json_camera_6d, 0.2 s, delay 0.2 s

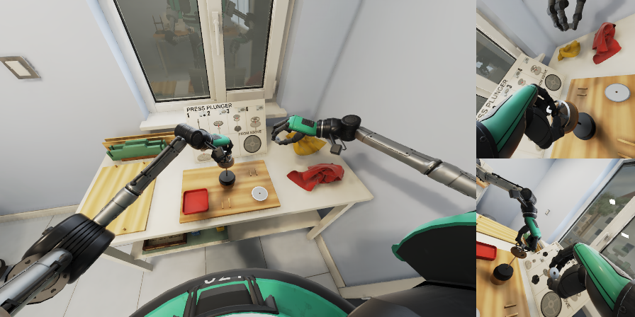R 150 -73 599, -53 38 76, -75 -62 -21, 17, tips 15 30 124, 24 62 125, 6 62 125, -11 43 56, -22 42 51. L -57 -4 650, 4 63 78, -63 62 -47, 6, tips 18 -32 106, 18 -61 108, 6 -45 62, -10 -42 56, -22 -42 51. Base. Head -9 47. Camera 1436, 0 -67 -74
{"right": {"position": [0.150, -0.073, 0.599], "rotation": [-0.394, 0.683, -0.615, -0.752, -0.624, -0.211], "gripper": 0.017, "thumb": [0.015, 0.030, 0.124], "index": [0.024, 0.062, 0.125], "middle": [0.006, 0.062, 0.125], "ring": [-0.011, 0.043, 0.056], "little": [-0.022, 0.042, 0.051]}, "left": {"position": [-0.057, -0.004, 0.650], "rotation": [0.777, 0.470, -0.418, -0.628, 0.621, -0.470], "gripper": 0.006, "thumb": [0.018, -0.032, 0.106], "index": [0.018, -0.061, 0.108], "middle": [0.006, -0.045, 0.062], "ring": [-0.010, -0.042, 0.056], "little": [-0.022, -0.042, 0.051]}, "base": [0.000, 0.000, 0.000], "head": [-0.151, 0.815]}

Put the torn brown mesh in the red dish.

{"right": {"position": [0.150, -0.073, 0.599], "rotation": [-0.394, 0.683, -0.615, -0.753, -0.624, -0.211], "gripper": 0.002, "thumb": [0.016, 0.041, 0.121], "index": [0.022, 0.054, 0.122], "middle": [0.006, 0.056, 0.123], "ring": [-0.011, 0.043, 0.056], "little": [-0.022, 0.042, 0.051]}, "left": {"position": [-0.116, -0.015, 0.634], "rotation": [0.772, 0.476, -0.421, -0.635, 0.617, -0.465], "gripper": 0.000, "thumb": [0.018, -0.035, 0.104], "index": [0.019, -0.054, 0.104], "middle": [0.006, -0.045, 0.062], "ring": [-0.010, -0.041, 0.057], "little": [-0.021, -0.042, 0.051]}, "base": [0.000, 0.000, 0.000], "head": [-0.151, 0.814]}
